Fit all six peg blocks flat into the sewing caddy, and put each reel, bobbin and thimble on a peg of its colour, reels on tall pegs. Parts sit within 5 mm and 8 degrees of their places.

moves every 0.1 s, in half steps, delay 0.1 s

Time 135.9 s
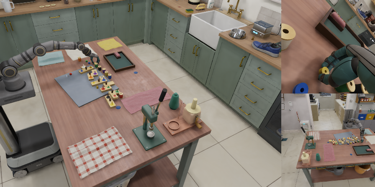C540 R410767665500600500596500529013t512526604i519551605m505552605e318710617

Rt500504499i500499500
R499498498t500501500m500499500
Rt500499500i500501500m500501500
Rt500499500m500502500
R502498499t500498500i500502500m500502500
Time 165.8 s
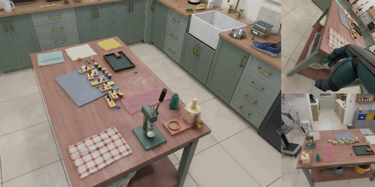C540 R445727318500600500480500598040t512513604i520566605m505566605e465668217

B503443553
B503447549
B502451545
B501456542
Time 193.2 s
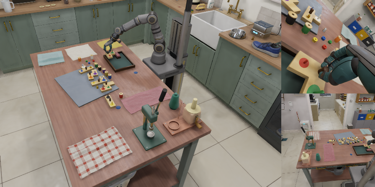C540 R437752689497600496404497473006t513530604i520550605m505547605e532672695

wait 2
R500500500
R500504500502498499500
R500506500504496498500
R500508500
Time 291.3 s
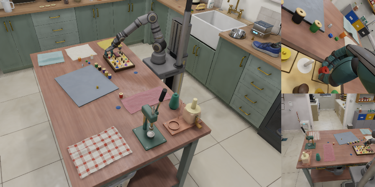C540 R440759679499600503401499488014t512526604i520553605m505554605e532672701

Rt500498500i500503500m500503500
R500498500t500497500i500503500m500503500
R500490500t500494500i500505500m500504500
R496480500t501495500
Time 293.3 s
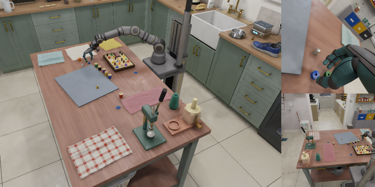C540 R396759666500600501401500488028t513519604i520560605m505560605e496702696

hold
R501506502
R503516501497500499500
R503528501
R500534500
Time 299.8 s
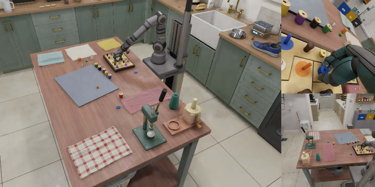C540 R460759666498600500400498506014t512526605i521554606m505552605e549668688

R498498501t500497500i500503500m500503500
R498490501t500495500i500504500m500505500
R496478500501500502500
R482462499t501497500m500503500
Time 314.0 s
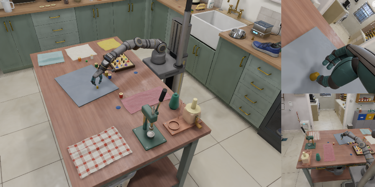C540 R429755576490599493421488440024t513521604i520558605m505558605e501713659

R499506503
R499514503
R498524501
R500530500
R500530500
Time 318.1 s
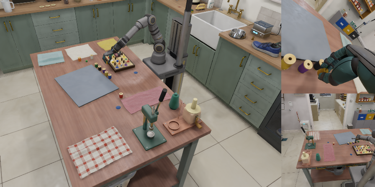C540 R441747642488599500401488502009t513527604i520549605m505550605e527674690

R524498620500536500500
R524500620500534500500
R522500621500534500500
R522504616502532499500
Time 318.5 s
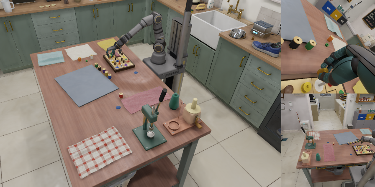C540 R446747665488599502404488524009t513527604i520549605m505550605e539670691

R519512603502526499500
R516522584502516499500
R510530554502508499500t500506498i500498499
R504532526
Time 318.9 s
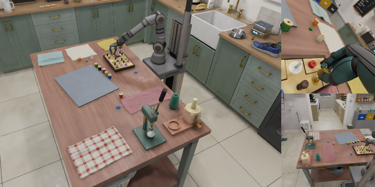C540 R449750683488599505408487538009t513527604i520549605m505550605e546669690

R500522506
R498510501
hold
hold
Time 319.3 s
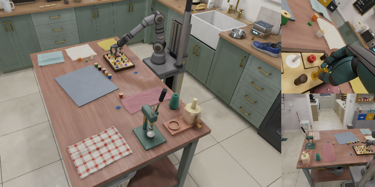C540 R449753685489599505409487539009t513528604i520549605m505550605e544669691

hold
hold
hold
R499500498
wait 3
R498502501499500498500
R497504499503500497500
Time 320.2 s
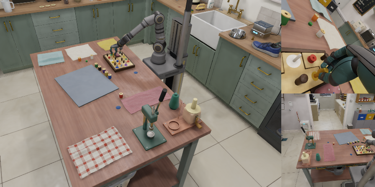C540 R449753684489599505409487539009t513528604i520549605m505550605e544669691

R497506499504500494500
R497506497
R497508499503500497500
R500510500
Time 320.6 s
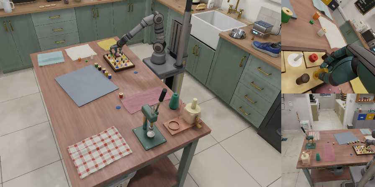C540 R449754684491599507408489538009t513528604i520549605m505550605e543669692

R500512500
R500512500
R498512501
R498512501
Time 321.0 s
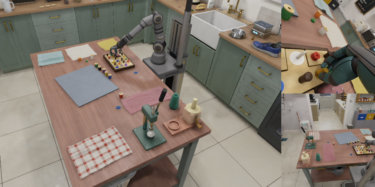C540 R449757684492599508408490538009t513528604i520549605m505550605e541669692

R498510501
hold
R500502500
hold
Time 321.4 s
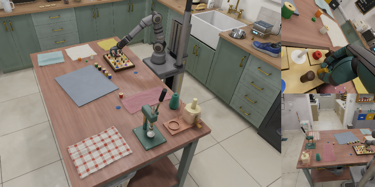C540 R449758684492599508408489538009t513528604i520549605m505550605e540669692

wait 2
R498500501t499503499i500499499m500498499
R498498501t501500500i500500501m500499500
Rt500499500i500501500m500501500
Rt500498500i500502500m500502500
R500498500t500498500i500503500m500503500
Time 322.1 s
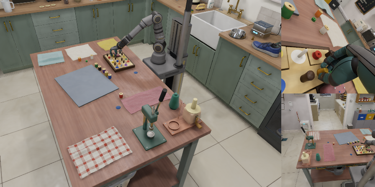C540 R449758684492599508408490538011t513527604i521550606m505551605e540669692

R500496500t500497500i500503500m500503500
R500488500t500493500i500509500m500508500
R495478498
R477464497
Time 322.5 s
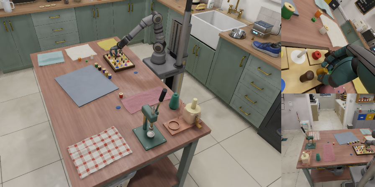C540 R450757684492599508408489538018t513523604i521554605m505555605e541669692

R454458493497498499500
R419468488497494497500e440516527
R393482482496490495500i499500500
R375496480496490495500
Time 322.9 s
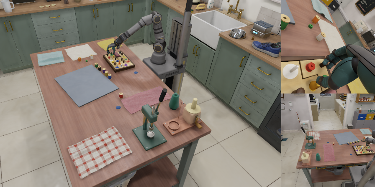C540 R442750683492599507408491537028t513519604i521560605m505560605e537670694

R372500479496488495500
R372502477496488495500
R372502477496488495500
R372502477496488495500
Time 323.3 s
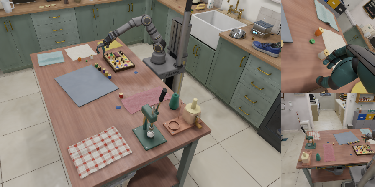C540 R419750679496600504405495531029t513519604i520560605m505560605e516680700

R377504480497490497500
R391510482495492498500
R409516484497492499500
R437524489
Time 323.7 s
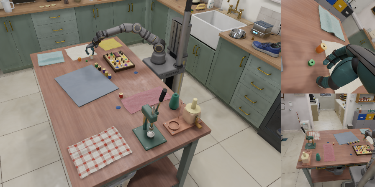C540 R397750675500600501403500525029t513519604i520560605m505560605e498699696

R466530492
R486522497
R495510498
hold
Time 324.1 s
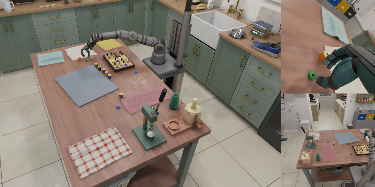C540 R389755673500600500403500522029t513519604i520560605m505560605e491713689

hold
R500500500
hold
R500504500
R500510500
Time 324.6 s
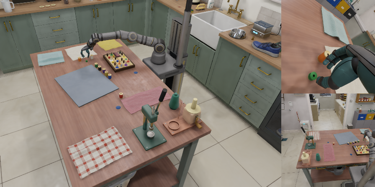C540 R389756673500600500403500522029t513519604i520560605m505560605e491713689

R500520500
R500530500
R500538500
R500540500
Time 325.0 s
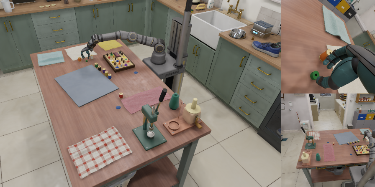C540 R389759673500600500403500522029t513519604i520560605m505560605e491713690

R500534500
R500524500
R501514502
hold
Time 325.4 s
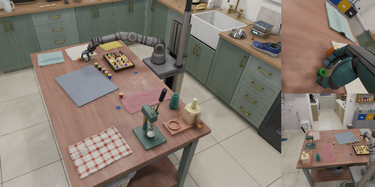C540 R389766673500600500403500522029t513519604i520560605m505560605e490714691

R500500500
hold
hold
R500502500t500501500i500499500m500499500
R500504500t500504500i500495500m500495500
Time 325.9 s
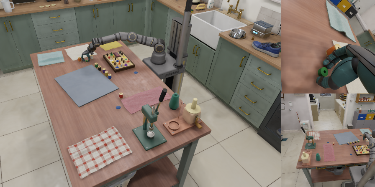C540 R389766673500600500403500522029t513519604i520560605m505560605e490715691

hold
R500502500t500504500i500495500m500495500
R500502500499500498500t500504500i500496500m500496500
hold
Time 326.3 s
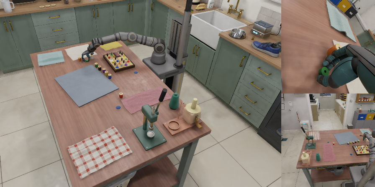C540 R389767673500600500403500522020t513522604i520556605m505555605e490715691

Rt500503499i500497499m500498499
Rt500506499i500496499m500497499
hold
Rt500505499m500497499
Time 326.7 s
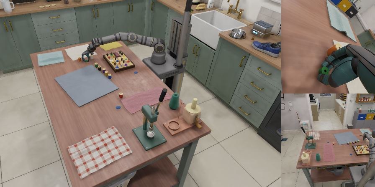C540 R389767673500600500403500522015t513525604i520553605m505553605e490715690

Rt500505499i500497500m500496499
R500498500
R500488500m500496499
R502472499t500506499i499497499m500496499
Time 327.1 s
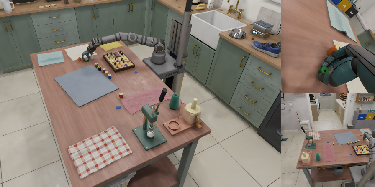C540 R389767673501600500403501522013t513526604i520552606m505552605e490715690

R504446500500504500500
R515424500500510500500
R542418502500520500500e530426520
R574426502500532500500e550394531
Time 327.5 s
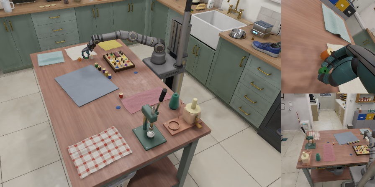C540 R390757673501600500403501526013t513526605i520551605m505552605e491712690

R603452503500540500500
R621478504500542500500
R628496505500544500500
R630500507500544500500
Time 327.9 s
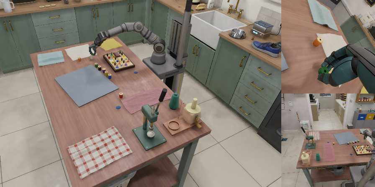C540 R409749673500600499412500548013t513526605i520551605m505552605e502692695

R630502507501544497500
R628502505501544497500
R627500504501544497500
R627500504499544498500
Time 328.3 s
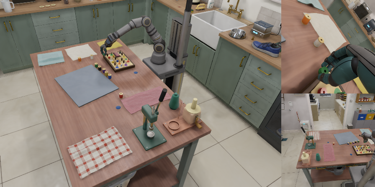C540 R433749675499600500429499571013t513526605i520551605m505552605e518678693

R629500503499544498500
R629500503499544498500
R627500504501544497500
R624502503501542497500
